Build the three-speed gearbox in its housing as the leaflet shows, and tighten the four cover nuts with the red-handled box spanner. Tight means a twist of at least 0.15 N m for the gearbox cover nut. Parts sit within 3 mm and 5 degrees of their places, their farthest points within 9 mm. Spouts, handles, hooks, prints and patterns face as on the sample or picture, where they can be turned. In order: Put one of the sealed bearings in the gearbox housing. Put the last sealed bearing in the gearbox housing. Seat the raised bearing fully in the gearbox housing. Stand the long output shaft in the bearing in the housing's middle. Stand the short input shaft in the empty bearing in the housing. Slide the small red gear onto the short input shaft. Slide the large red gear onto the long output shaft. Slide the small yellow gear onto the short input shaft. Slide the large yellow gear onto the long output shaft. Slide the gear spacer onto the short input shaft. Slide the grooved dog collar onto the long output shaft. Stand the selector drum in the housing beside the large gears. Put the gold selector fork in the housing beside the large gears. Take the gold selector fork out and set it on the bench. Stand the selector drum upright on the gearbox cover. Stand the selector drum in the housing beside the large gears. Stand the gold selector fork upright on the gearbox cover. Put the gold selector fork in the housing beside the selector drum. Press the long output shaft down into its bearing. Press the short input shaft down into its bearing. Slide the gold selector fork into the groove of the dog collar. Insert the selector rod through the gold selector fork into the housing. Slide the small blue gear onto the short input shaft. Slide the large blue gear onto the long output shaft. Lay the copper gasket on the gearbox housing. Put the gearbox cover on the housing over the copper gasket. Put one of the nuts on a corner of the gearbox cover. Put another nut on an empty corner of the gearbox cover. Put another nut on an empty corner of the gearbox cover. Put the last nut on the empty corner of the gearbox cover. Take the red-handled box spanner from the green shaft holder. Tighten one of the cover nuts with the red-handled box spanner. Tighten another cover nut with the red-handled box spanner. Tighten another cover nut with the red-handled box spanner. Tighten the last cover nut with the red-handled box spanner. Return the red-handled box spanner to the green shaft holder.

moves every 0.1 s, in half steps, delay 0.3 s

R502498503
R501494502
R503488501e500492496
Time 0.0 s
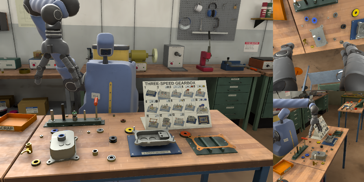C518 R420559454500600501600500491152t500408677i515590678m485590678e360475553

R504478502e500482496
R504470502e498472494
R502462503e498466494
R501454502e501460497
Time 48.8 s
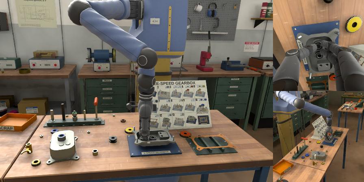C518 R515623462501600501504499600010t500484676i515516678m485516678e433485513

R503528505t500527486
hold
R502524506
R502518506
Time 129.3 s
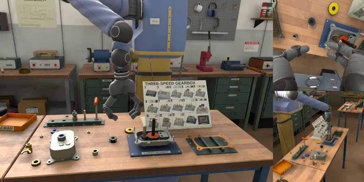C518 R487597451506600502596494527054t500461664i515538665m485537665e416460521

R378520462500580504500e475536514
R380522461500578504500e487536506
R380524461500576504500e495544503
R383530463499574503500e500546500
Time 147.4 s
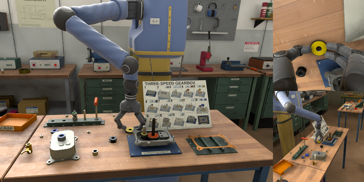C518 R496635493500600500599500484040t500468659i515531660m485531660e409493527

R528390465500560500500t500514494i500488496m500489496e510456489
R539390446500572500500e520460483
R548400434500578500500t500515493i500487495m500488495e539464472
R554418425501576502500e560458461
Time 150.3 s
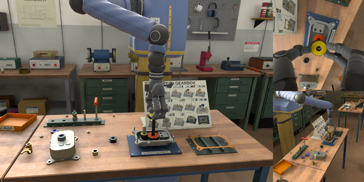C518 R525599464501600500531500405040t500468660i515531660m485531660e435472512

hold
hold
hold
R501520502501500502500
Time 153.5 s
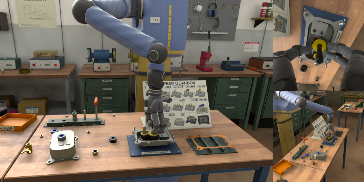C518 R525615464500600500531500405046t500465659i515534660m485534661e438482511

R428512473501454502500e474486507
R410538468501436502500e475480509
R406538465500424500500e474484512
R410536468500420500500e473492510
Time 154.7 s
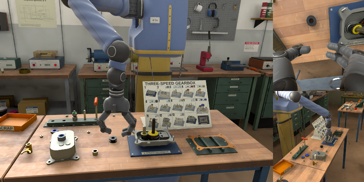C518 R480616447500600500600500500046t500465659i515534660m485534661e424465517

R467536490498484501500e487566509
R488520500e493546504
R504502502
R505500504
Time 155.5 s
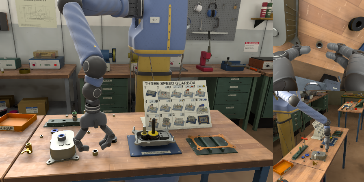C518 R460629439500600500590500544046t500465659i515534660m485534661e420476519

hold
R503476501t500503500i500495500m500494500e497506502
R503460501500498500500t500510500i500488500m500488500e487508506
Rt500506500e492512505
R499496503t500504500i500494500m500494500
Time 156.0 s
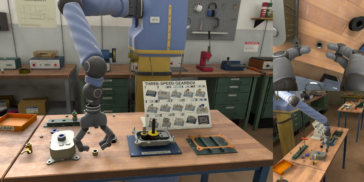C518 R460629439500600500590500544046t500465659i515534660m485534661e420476519

R503506501t500502500i500497500
Rm500499500
Rt500503500
Rt500500499i500499499m500499499
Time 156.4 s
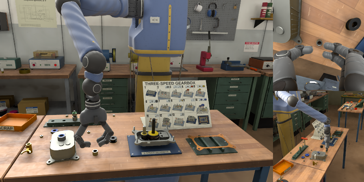C518 R460625439500600500589500545028t500472659i515523660m485523661e417477520

Rt500502499i500498499m500497499
Rt500502500i500500499m500500499
Ri500501500m500501500
hold
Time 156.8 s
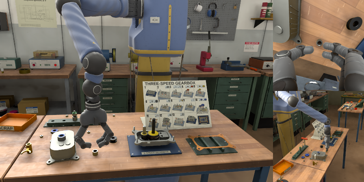C518 R460626439500600500589500545025t500474658i515522660m485522660e418477520

R502500503
R505518504
R507536503
R506536501
R502524503
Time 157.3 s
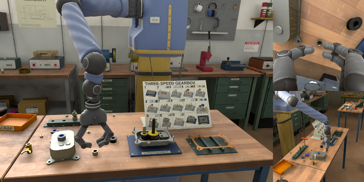C518 R460626439500600500589500545023t500477659i515522660m485522660e418477520

R501510502
R500502504500502500500
R502498503
hold
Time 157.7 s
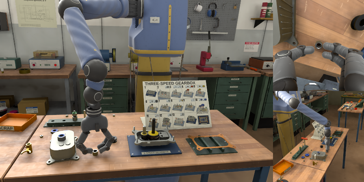C518 R461633439500600500589500545023t500477659i515522660m485522660e420482519

hold
hold
Rt500505500i500495500m500495500
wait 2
Rt500503500i500495500m500495500
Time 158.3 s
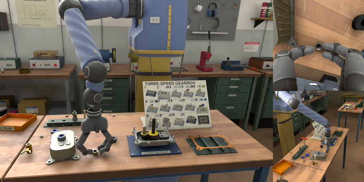C518 R461634439500600500590500544023t500477659i515522660m485522660e420483519

Rt500498500i500500499m500495500
Ri500500499
Rm500495500
Ri500501500m500495500
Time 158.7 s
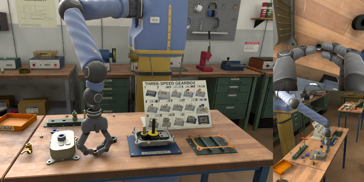C518 R461634439500600500590500544015t500480659i515519660m485517660e420483519

Rm500495500
Rt500501499m500499500
Rt500504499i500498500
Rt500505500i500497500m500498500
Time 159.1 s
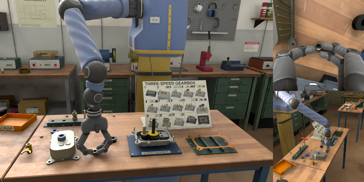C518 R461634439500600500590500544014t500479659i515519660m485511660e420483519

Rt500506500i500496500m500497500
Rt500501499i500499499m500499499
Rt500503498i500497498m500499499
Rt500505496i500495497m500498498
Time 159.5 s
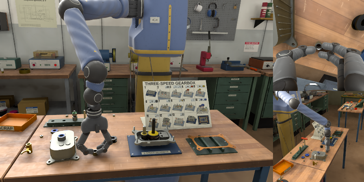C518 R461634439500600500590500544011t500481659i515519660m485509660e420483519

hold
Rt500506497i500494498m500497499
Ri500493498
hold
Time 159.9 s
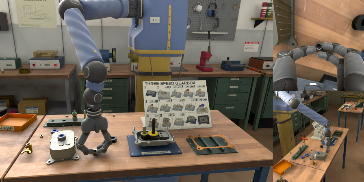C518 R461634439500600500590500544009t500481659i515519660m485507659e420483519

hold
hold
R501486502500498500500
R504472507500494500500
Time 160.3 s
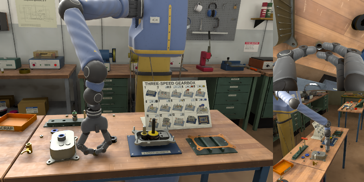C518 R461634439500600500590500544007t500482658i515520661m485504658e420483519

R516448521498478501500i500491496m500499500e491462501
R532430539500460500500e487446501
R557426556500438500500e481458507
R578434569501422502500e492462503
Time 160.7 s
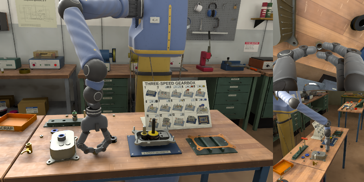C518 R461632439500600500589500546007t500483658i515520661m485504658e419481520

R594442568501410502500e512454492
R601452561503406501500e526466485
R605458551503408501500e536484482
R610462545503408501500e550478475
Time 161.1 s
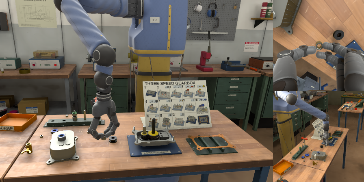C518 R472617450500600499562501579007t500483659i515520661m485503658e415469522

R618464538502410499500e568468468
R616464525502422499500e578466466
R606478517503442501500e579482468
R590486506500460500500e571490473
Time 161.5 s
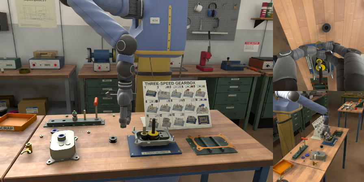C518 R494609461500600500496500600007t500483659i515520661m485503658e422462518

R555498500500480500500e544502483
R522504500
R504504502
hold
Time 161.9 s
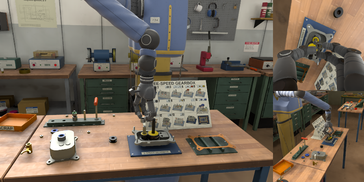C518 R516604465500600500452500588007t500483659i515520661m485503658e438456511

hold
hold
hold
hold
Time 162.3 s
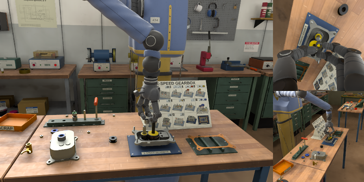C518 R519605465500600500450500586007t500483659i515520661m485503658e441457511

hold
R496498498
R492500491502500499500t500505498i500490495
R489500490
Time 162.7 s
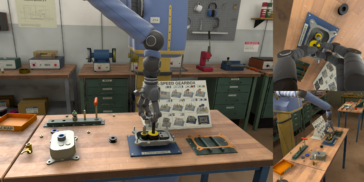C518 R519605465500600500450500587007t500483659i515520661m485503658e441457510

R490502492
R494502494
R499504498
R501506502
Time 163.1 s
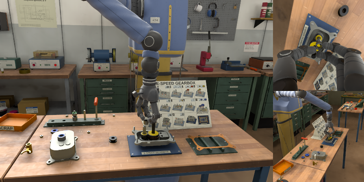C518 R517605463500600501450499587007t500482659i515520661m485503658e440457511

R502508503
R501508502
R501508502
hold
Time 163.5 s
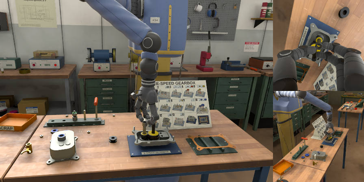C518 R516607462500600501450499587007t500482659i515519661m485503658e440459511

hold
hold
R503510505497500499500
R503524505
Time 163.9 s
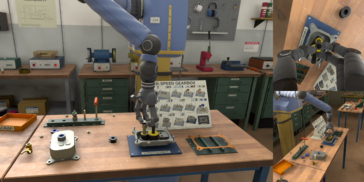C518 R516609462500600501450499587007t500482659i515519661m485503658e440460510

R503530505
R504526502
R502520503
R502514503
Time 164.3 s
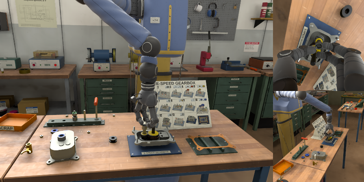C518 R516612462501600500450500587007t500482660i515519661m485503658e440462510

hold
hold
Rt500504498i500494497
Rt500502499i500498499
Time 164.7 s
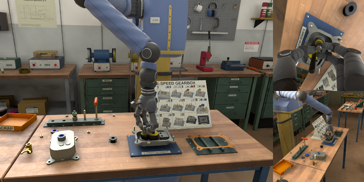C518 R517617462501600500450500587007t500482660i515519660m485503658e441466510

Rt500499500i500501500m500501500
Rt500498500i500502500m500502500
Rt500496500i500504500m500504500
Rt500495500i500505500m500505500
Rt500489500i500512500m500520501
Rt500489499i500511500m500520502
Rt500492499i500507500m500519502
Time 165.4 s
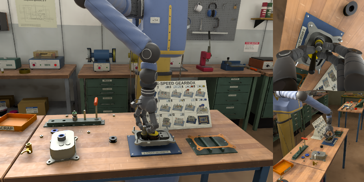C518 R517617462501600500450500587012t500479660i515521660m485506658e441466510

Rt500497499i500501500
Ri500498500
hold
hold
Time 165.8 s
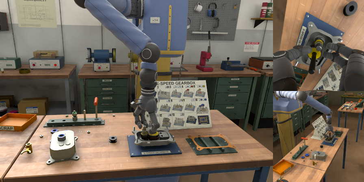C518 R517617462501600500450500587038t500468659i515532660m485527660e441466510

R502486503
R502470503
R501446502e495470503
R497434502500506500500e492464505
R476458506500524500500e470480512
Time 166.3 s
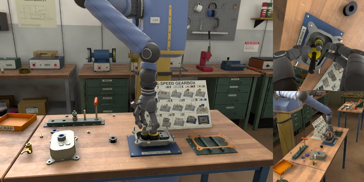C518 R517617462501600500450500587039t500468658i515530660m485530660e441465510

R448494512500544500500e450516518
R422522515500566500500e431538526
R410532515502582499500e421544532
R411534517502586499500
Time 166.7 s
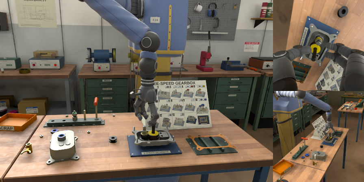C518 R515606463501600499457501590039t500468658i515530660m485530660e437458512

R414534518501588502500
R415540517498588501500
R415548517500586500500e440552536
R435554513500564500500
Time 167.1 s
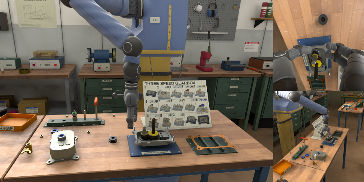C518 R496612465501600500512500599039t500468658i515530660m485530660e420466519

R456556509500542500500
R480542506498520501500
R497520502
R504504502
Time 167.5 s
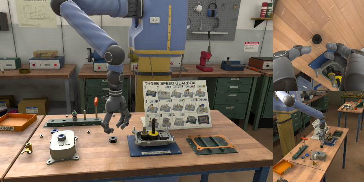C518 R479623468501600500565500576039t500468658i515530660m485530660e408476526

hold
hold
hold
hold
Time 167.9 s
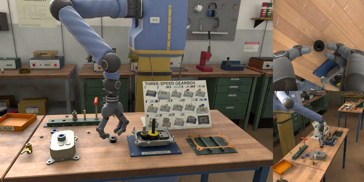C518 R476629469500600499572500569039t500468658i515530660m485530660e407481527

R504504500503500501500
R507512500
R506516501
R502516503
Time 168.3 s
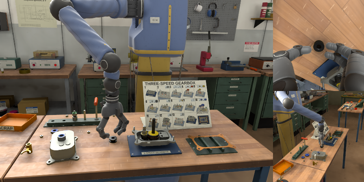C518 R476629469500600499572500570039t500468658i515530660m485530660e406481527

R499510503
R501504502
hold
hold
